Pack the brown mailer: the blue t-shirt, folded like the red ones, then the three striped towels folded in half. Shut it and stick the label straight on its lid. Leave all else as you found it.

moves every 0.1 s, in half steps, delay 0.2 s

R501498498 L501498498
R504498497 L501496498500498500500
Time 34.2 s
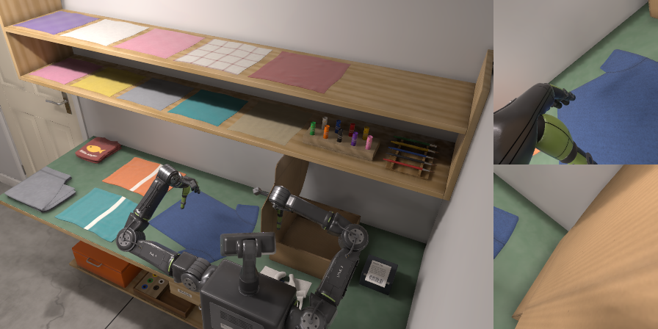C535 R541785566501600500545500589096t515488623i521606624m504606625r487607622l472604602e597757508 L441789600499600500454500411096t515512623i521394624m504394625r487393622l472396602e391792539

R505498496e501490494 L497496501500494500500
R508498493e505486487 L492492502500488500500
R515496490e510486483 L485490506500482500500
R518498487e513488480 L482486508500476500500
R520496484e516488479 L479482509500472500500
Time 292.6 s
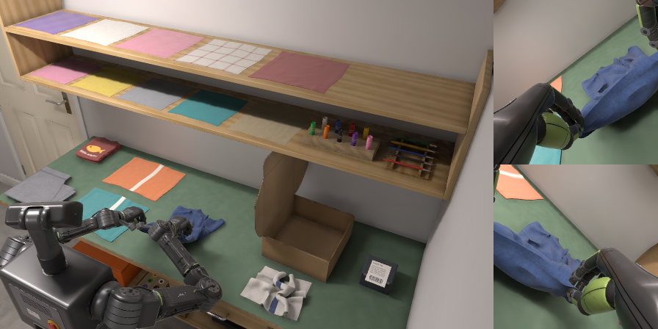C535 R433808561514595527527470591000t516543622i521558625m504556625r487553622l473554609e470791468 L388812577513595528457531415000t515455622i521448625m504445625r488451622l472450609e297796532

R486546456513500493500 L489542471514510496500
R487548458512500495500e501526457 L490542472514508496500
R487550458510500494500 L490540472511506497500
R490550460507500495500 L490542472509504496500
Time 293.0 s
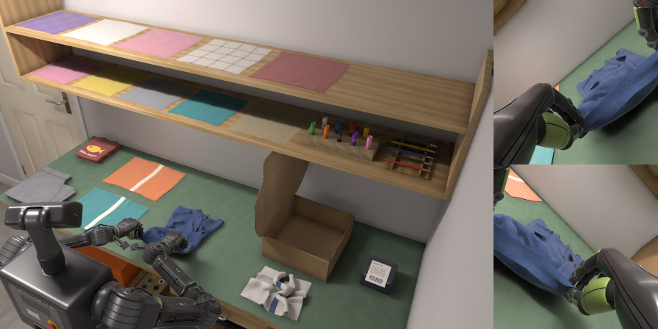C535 R430818552519591537525459588000t516543622i521558625m504556625r487553622l473554609e470798458 L386821571519591537451541423000t515455622i521448625m504445625r488451622l473450609e289799525

R490546465507500495500 L491538475508502498500e482510474
R491540470506500497500 L492532477507502499500
R494530478505500498500 L494522485505502498500
R498518487 L498512492
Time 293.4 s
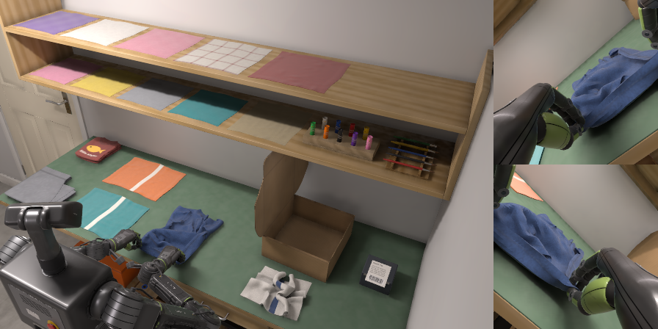C535 R427829544522588543524453585000t516543622i521558625m504556625r487553622l473554609e469803450 L384830566522588543449548428000t515455622i521448625m504445625r488451622l473450609e285801518

R498508495 L498504495
L499500497502500501500
hold
hold
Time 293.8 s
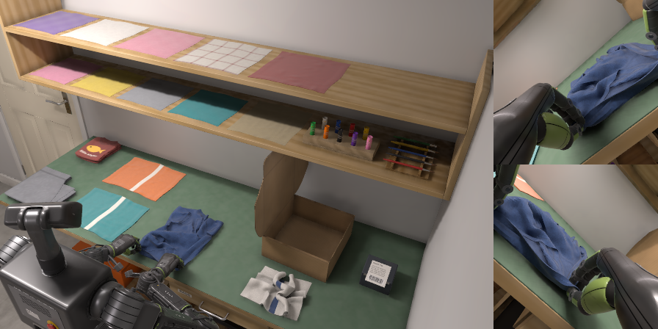C535 R427833542523587544524451584000t516543622i521558625m504556625r487553622l473554609e468804448 L384833564523587544449549430000t515455622i521448625m504445625r488451622l473450609e284802517

hold
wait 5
R498496495501500498500 L498498495
R498496492t500506497i499495498m500498499r500502500l500502501 L498496492t501495498i499504498m500502499r500497500l499497500
R496498491t499494501i499503500m500506500r500509500l499508501 L496496491t500507501i500494500m500494500r500492500l499490501
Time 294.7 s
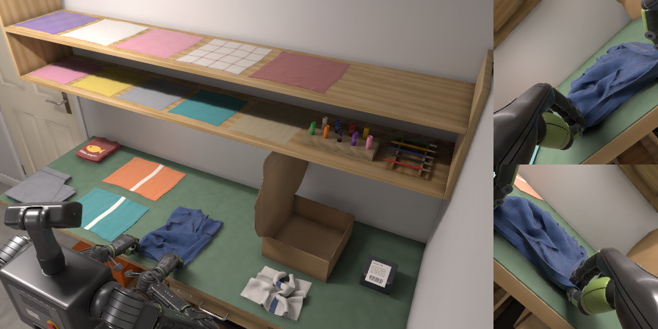C535 R427832542523587544524451584000t516543622i521558625m504556625r487553622l473554609e468804448 L384833564522587545449549430000t515455622i521448625m504445625r488451622l473450609e284802517

R496498491t499483502i500510500m500512500r500516500l500515500 L496496491t500519502i500485501m500487500r500481501l499481501
R496496491t499481502i500512500m500514500r501512500l500514500 L496496491t500521502i500487500m501487500r500485500l500485500
R497496489t500484502i500510501r501509500l501510499 L496496491i500487501m500489501l501488499
R497498489t500493501r500505500l500505500 L496498491i500494500m500495500r500493499l501493499
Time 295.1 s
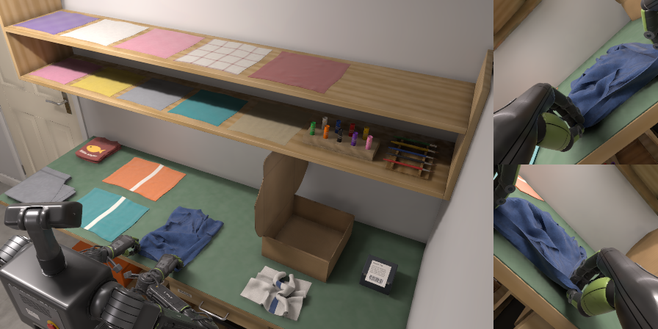C535 R426832541523587544523451584015t515534624i521563625m504564625r487564622l472565610e468804447 L383833563522587545448549430013t515466623i521439625m504437625r488439622l471437610e283802516

R496498491t500498500 L496496491r500495500
R495490488499500502500m500500501 L494490490497500501500
R494480485496500503500 L492482486495500502500
R495464481491500504500e511488509 L489464483494500503500
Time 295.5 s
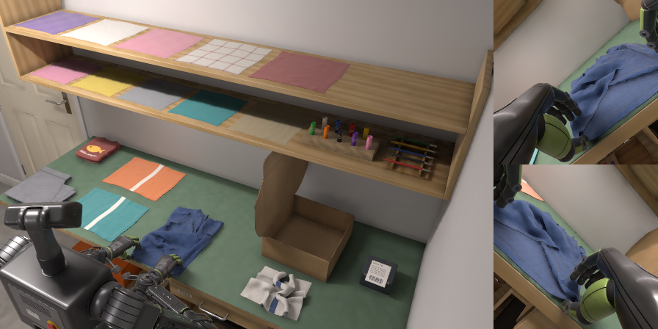C535 R425832539523587544523451584033t515523625i521571626m504571625r487570622l472572610e468805446 L382832561522587544448549430032t515477624i521430625m504430625r488430622l472427609e282801516

R497450480487500507500e515482518 L488448484490502506500
R508434490484500507500e517476528 L491434500486502508500
R518424505483500509500e519468536 L496424516483504511500
R529420518483500509500e522460542 L500418530483504511500
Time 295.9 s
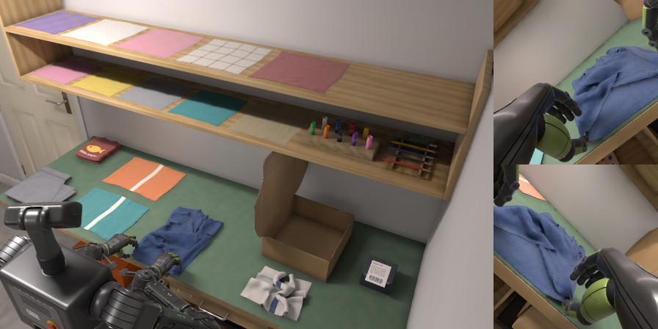C535 R424824535519590538525458587032t515523624i521571626m504571626r487571622l472572610e471801450 L380824558520590538447543427032t515477624i521430625m504430625r488429622l472427609e281797521

R537420525482500508500e521454544 L504420539484504512500
R540426527482500508500e518454542 L506428542485504510500
R538432530484500507500e515456538 L509432546486504508500
R538440535490500506500e513460535 L515438547487502507500
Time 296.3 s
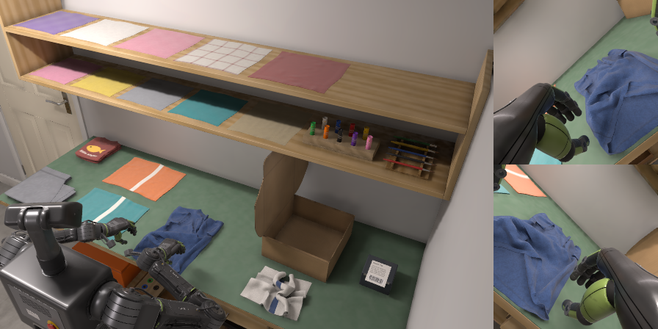C535 R431807540513596526527471592032t515523624i521571626m504571626r487571622l472572610e475792459 L379807566513596527443529423032t515477624i521430625m504430625r488429622l472427609e286787533

R540444543493500505500 L519442552491500504500
R544452549493500505500 L523450558493500505500
R545456555494500503500 L528456566493500505500
R543462554494500503500 L529464564494500503500
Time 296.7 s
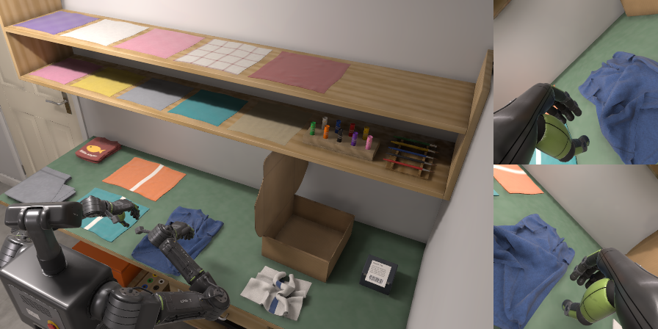C535 R439795548509598518528481594032t515523624i521571626m504571626r487571622l472572610e477783466 L382795577509598518441520422032t515477624i521430625m504430625r488429622l472427609e295781542

R539470549496500503500 L526470556496500503500
R528480536497502501500 L520480538497500501500
R516488520 L512488523
R506492506500500500500 L504492509500500500500
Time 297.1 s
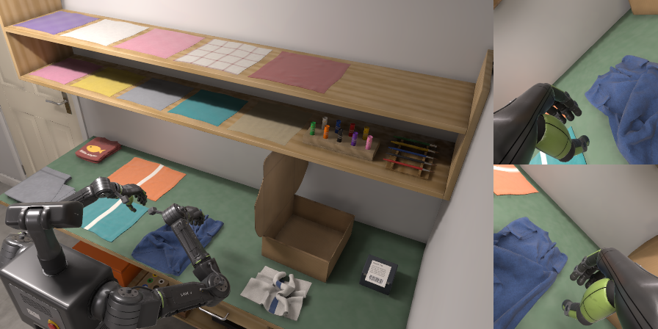C535 R448788560507599513528486595032t515523624i521571626m504571626r487571622l472572610e476777472 L388788590506599513440514421032t515477624i521430625m504430625r488429622l472427609e305777547

R503496499
hold
hold
L501500498
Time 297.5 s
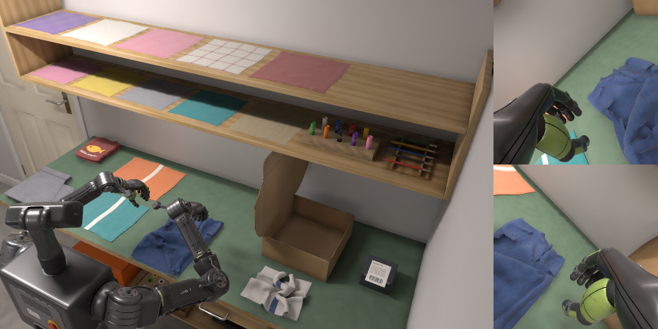C535 R449787562507599512529486595032t515523624i521571626m504571626r487571622l472572610e476777473 L389787592506599512440513421032t515477624i521430625m504430625r488429622l472427609e306776548

hold
hold
L502500497
hold
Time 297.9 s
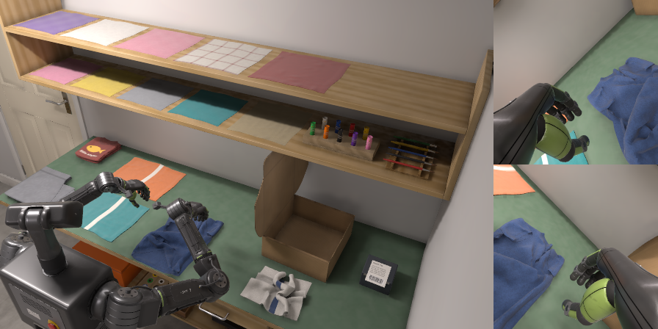C535 R449787562507599512529486595032t515523624i521571626m504571626r487571622l472572610e476777473 L389787592506599512440513421032t515477624i521430625m504430625r488429622l472427609e306776548

hold
hold
B503501500
B513506499
B526512499
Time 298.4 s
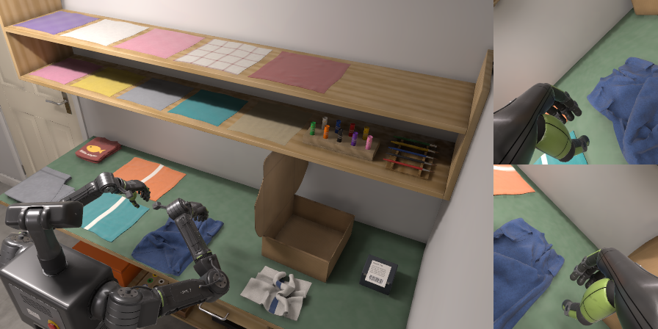C535 R449787562507599512529486595032t515523624i521571626m504571626r487571622l472572610e476777473 L389787592506599512440514421032t515477624i521430625m504430625r488429622l472427609e306777548

L500504509 B536516498
B541518498
B540518498
B532514499
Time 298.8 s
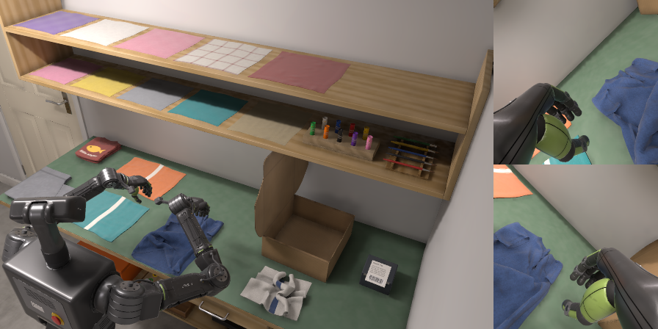C535 R451787574507599513529486595032t515523624i521571626m504571626r487571622l472572610e477777488 L391787605506599513440514421032t515477624i521430625m504430625r488429622l472427609e308777564

B519509499
hold
hold
hold
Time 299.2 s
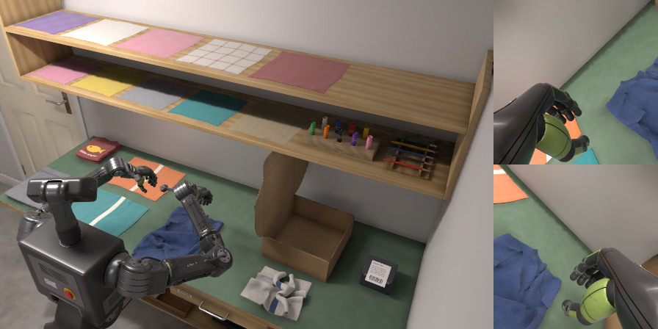C535 R452787588507599512530487595032t515523624i521571626m504571626r487571622l472572610e478777498 L392788619506599512440513421032t515477624i521430625m504430625r488429622l472427609e308777574

hold
hold
hold
hold
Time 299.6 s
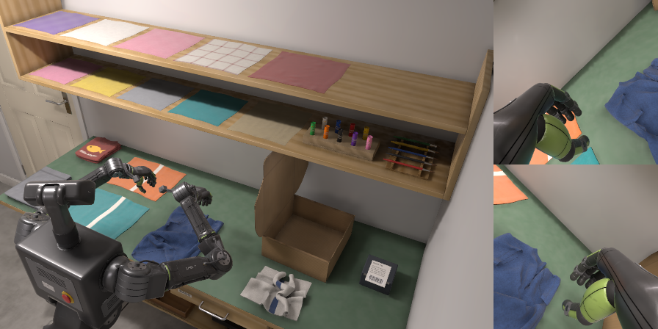C535 R451787586507599512530486595032t515523624i521571626m504571626r487571622l472572610e477777498 L392787617506599512440514421032t515477624i521430625m504430625r488429622l472427609e308777574

hold
hold
hold
R503506504 L505504503
